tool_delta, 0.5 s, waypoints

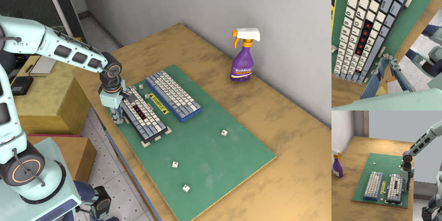R -257 744 588, -13 99 4, -22 0 -97, 15. Base. Camera 1754, -6 77 63, 100 8 0

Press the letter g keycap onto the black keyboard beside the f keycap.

R499497483500500503499 B500500500
